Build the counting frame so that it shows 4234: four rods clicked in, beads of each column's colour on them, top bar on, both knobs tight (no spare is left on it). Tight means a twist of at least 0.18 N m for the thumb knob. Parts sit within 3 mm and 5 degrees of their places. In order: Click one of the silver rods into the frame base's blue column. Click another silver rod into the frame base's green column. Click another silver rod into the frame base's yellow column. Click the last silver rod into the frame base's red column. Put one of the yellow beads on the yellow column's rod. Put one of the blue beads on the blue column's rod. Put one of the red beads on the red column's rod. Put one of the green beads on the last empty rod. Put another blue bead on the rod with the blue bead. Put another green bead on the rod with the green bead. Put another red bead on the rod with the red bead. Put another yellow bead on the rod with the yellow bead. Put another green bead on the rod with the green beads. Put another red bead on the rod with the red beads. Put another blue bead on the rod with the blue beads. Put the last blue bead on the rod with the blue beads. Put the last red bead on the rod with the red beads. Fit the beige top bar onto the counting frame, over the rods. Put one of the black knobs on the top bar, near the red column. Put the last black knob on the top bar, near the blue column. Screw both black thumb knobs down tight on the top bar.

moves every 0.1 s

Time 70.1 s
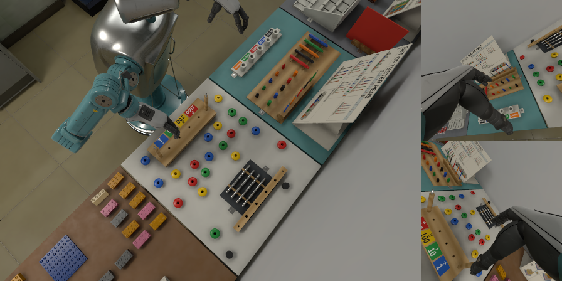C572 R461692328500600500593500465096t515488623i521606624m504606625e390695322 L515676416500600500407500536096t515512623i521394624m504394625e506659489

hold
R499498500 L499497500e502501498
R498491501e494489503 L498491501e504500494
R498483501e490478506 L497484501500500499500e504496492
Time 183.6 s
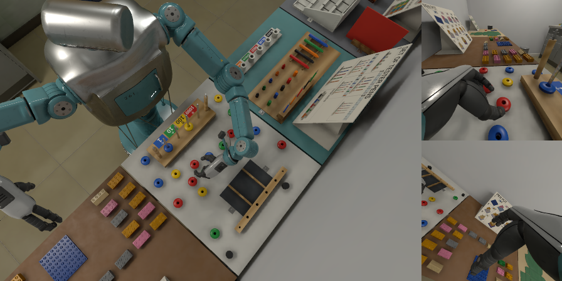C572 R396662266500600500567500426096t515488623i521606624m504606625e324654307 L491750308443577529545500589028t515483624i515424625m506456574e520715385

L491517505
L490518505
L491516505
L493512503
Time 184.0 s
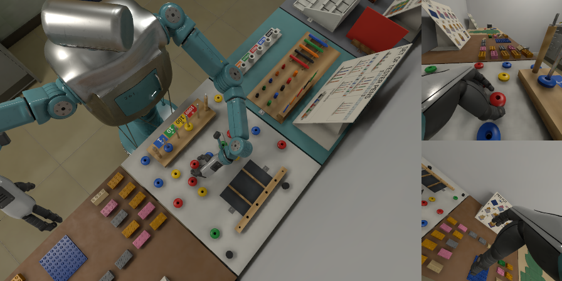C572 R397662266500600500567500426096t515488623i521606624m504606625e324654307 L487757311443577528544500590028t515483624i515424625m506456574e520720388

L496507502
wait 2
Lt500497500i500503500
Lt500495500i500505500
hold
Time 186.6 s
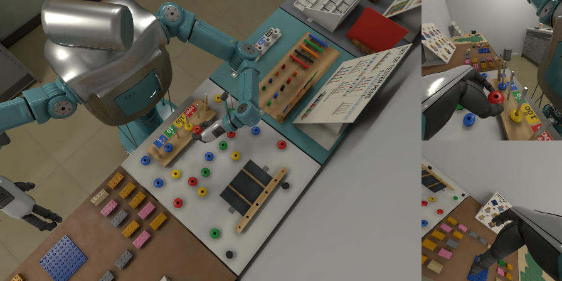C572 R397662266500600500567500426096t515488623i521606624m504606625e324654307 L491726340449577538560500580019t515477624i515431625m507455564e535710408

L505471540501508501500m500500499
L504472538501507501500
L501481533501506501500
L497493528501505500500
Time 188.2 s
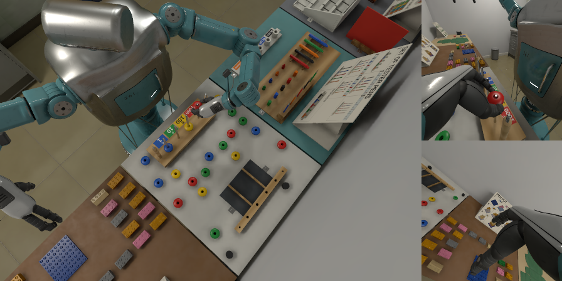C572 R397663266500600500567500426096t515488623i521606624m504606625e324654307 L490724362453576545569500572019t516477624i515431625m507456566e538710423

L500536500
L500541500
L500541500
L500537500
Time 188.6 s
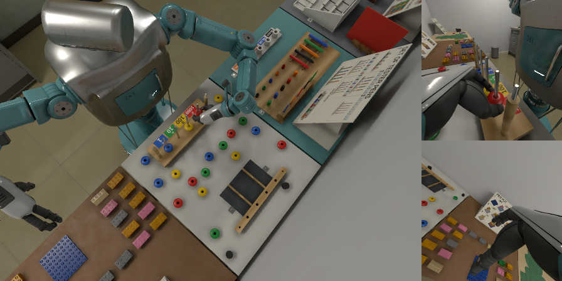C572 R397662266500600500567500426096t515488623i521606624m504606625e324654307 L490740362453576545569500572019t516477624i515431625m507456566e536717426

L500532500m500500501
L500523500
L500515500
L500508500
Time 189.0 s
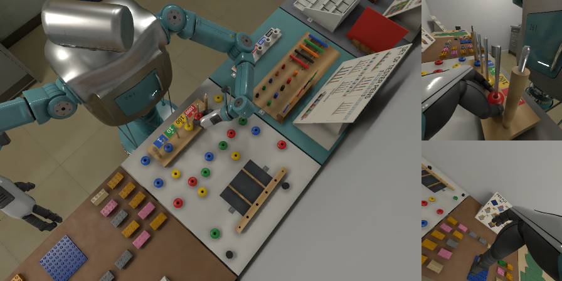C572 R397662266500600500567500426096t515488623i521606624m504606625e324654307 L490751362453576545569500572019t516477624i515431625m507456567e534721427

hold
hold
hold
L501499499t500498500i501502500
Lt500501500i500501500
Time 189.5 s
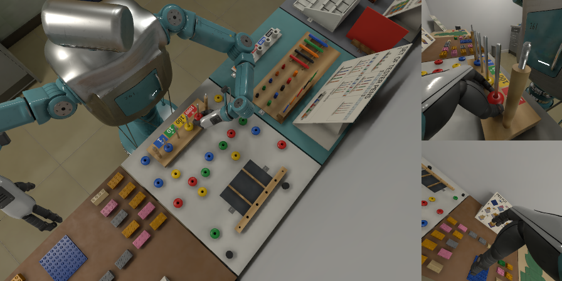C572 R397662266500600500567500426096t515488623i521606624m504606625e324654307 L490751361453576545569500572019t516478624i515431625m507456567e534721427

Li500499500
Lt500502500i500498500
L501499499t500502500i500497500
L501499499t500503500i500497500
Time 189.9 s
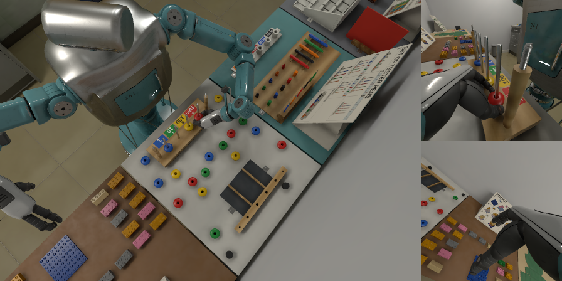C572 R397662266500600500567500426096t515488623i521606624m504606625e324654307 L490751361453576545569500572022t515480624i515429625m507456567e534721426

L503496497t500503500i500495500m500500503
L507492493m500500505
L514487487m500500505
L520483481t500501500m500500504e503487481
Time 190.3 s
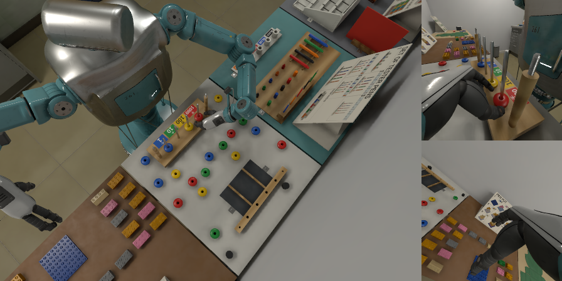C572 R397662266500600500567500426096t515488623i521606624m504606625e324654307 L494748358453576544569500572027t515482624i515424626m507456571e534720423

L527481474500498500500
L533482468500495500500
L536489465500490499500m500500501
L538496464500487499500
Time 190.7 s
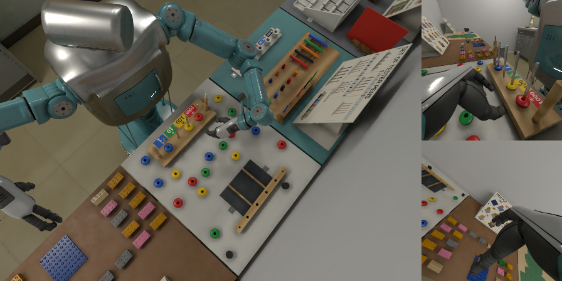C572 R397662266500600500567500426096t515488623i521606624m504606625e324654307 L505741347451576542565501576028t515483624i515424625m507456573e534714412

L538500464500486499500
L536503465500486499500
L527511473499488499500
L516519483499492499500
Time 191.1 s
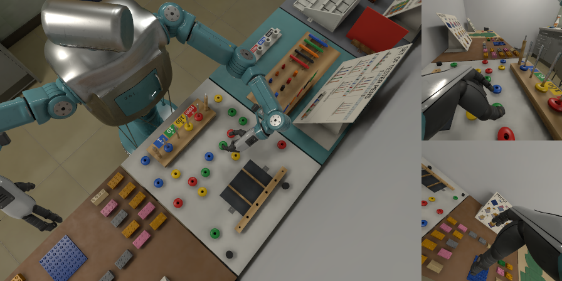C572 R397663266500600500567500426096t515488623i521606624m504606625e324654307 L519741332444576532549500587028t515483624i515424626m507456574e531710400

L507521492500496499500
L501516497
L499509500
hold
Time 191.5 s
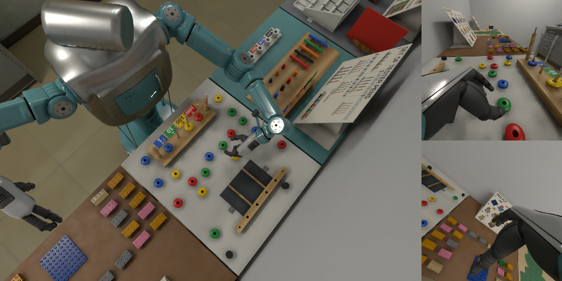C572 R397662266500600500567500426096t515488623i521606624m504606625e324654307 L522749329443577529545500589028t515483624i515424625m507456574e530712398

hold
hold
L498506501
L495511503
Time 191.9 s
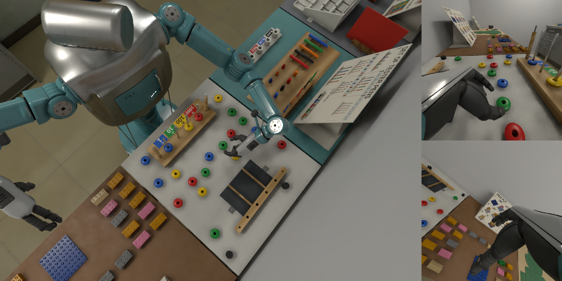C572 R396662266500600500567500426096t515488623i521606624m504606625e324654307 L521751329443577529545500589028t515483624i515424625m507456574e530713398

L491516505e502509512
L490519506
L491517505
L493512503
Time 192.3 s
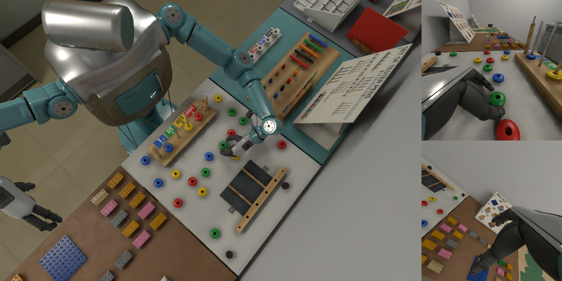C572 R397662266500600500567500426096t515488623i521606624m504606625e324654307 L517757331443577529545500589028t515483624i515424625m507456574e530717402

L496506502
hold
L500501500500499500500
hold
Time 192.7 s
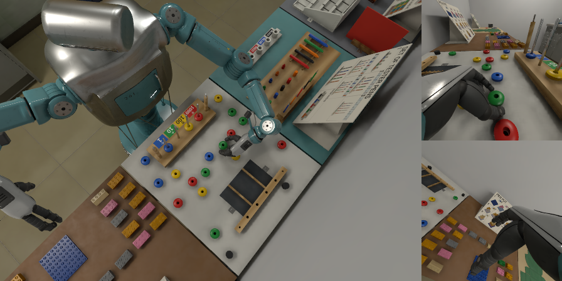C572 R396662266500600500567500426096t515488623i521606624m504606625e324654307 L517758332443577528544500590028t515483624i515424625m507456574e530718403

Li500499500
Lt500498500i500503500
Lt500495500i500505500
hold
Li500505500
Lt500497500i500505500
